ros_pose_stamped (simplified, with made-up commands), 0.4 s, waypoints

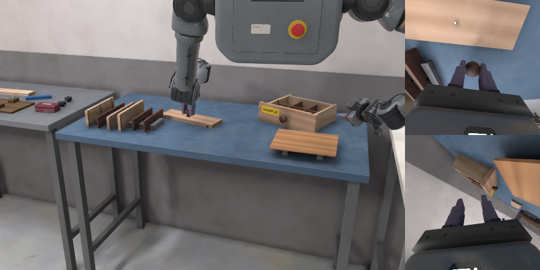R 355 -281 152, 90 33 -29, -44 59 -68, 40. L 493 364 72, 0 0 -100, -46 -89 0, 32. Base. Camera -1215 -4 654, 91 16 -37, 17 -98 -1
right_pose: {position: {x: 0.3555, y: -0.2809, z: 0.1518}, orientation: {x: -0.433, y: 0.677, z: -0.128, w: 0.581}}
right_gripper: {position: 0.0399}
left_pose: {position: {x: 0.4934, y: 0.3638, z: 0.0723}, orientation: {x: 0.971, y: -0.239, z: 0.001, w: 0.001}}
left_gripper: {position: 0.0319}
base: {forward: 0.0000, left: 0.0000, turn_left: 0.000}

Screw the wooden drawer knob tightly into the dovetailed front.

right_pose: {position: {x: 0.3557, y: -0.2808, z: 0.1519}, orientation: {x: -0.434, y: 0.677, z: -0.128, w: 0.581}}
left_pose: {position: {x: 0.5392, y: 0.3691, z: 0.0726}, orientation: {x: 0.995, y: -0.095, z: 0.001, w: 0.000}}
left_gripper: {position: 0.0300}
base: {forward: 0.0000, left: 0.0001, turn_left: 0.000}
